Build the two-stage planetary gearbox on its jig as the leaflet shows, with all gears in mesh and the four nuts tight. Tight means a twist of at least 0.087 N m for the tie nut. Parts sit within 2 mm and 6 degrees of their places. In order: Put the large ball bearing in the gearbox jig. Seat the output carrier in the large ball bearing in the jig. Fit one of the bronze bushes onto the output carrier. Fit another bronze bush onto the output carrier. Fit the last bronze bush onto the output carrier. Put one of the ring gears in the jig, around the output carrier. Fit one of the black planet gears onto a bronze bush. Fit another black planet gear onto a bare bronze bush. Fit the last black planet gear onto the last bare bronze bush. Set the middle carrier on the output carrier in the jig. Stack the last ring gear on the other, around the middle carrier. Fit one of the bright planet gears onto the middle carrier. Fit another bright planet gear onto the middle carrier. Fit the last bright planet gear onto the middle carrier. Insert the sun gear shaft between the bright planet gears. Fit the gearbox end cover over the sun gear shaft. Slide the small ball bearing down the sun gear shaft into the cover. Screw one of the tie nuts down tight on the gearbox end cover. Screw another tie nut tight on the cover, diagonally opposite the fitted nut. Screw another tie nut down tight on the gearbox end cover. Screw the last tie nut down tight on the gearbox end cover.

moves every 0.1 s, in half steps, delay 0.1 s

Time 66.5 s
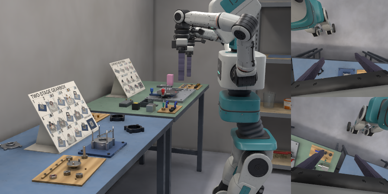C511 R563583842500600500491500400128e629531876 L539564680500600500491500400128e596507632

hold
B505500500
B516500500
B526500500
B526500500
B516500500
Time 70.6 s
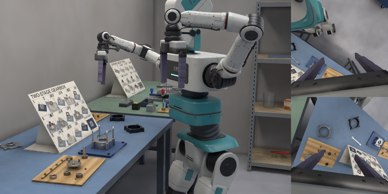C511 R432591801496596472497472404128e498551852 L527564633500600500545500411128e600507623

R443558536494526491500e472540491
R446564531497524491500e469538485
R446564527499524490500e465536480
R449564524504522491500e463528476 Le500498500
R451560523508518491500e462518475
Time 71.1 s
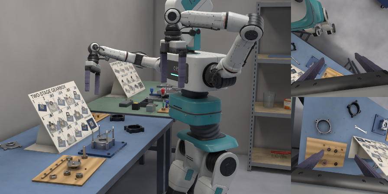C511 R416609810499595468471469409128e488564848 L527564633500600500545500411128e600507623

R451552523510518492500e459512471
R457546522512516493500e462504470 Le500500500
R460536524515514495500e465500473
R462524525517512497500e466494471
R465516527518512498500e468488472
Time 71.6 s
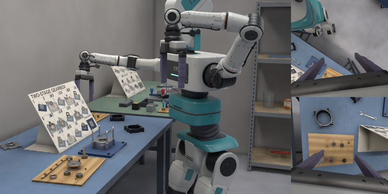C511 R405620816502597478457481412128e479565841 L527564633500600500545500411128e600507623

R469506530519512500500e473488475
R470500531519510500500e478486479
R476494530516508501500e481482478 Le499500502
R478490526513506502500e484484480
R482488524512506503500e492484487
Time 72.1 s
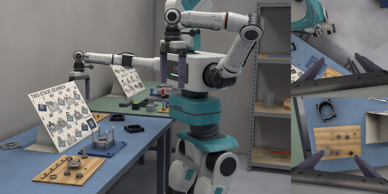C511 R397620824501600493449495414128e471561833 L527564633500600500545500411128e600507623

R487490520511506502500
R491492513506504502500
R496496507504502501500
hold
R500500500
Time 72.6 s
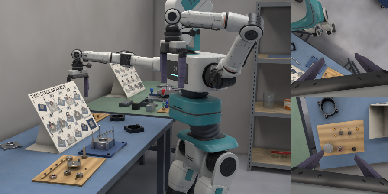C511 R395618828500600500446500416128e469559830 L527564633500600500545500411128e600507623

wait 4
R502500501
hold
hold
R500502500
R500512500
R500524500
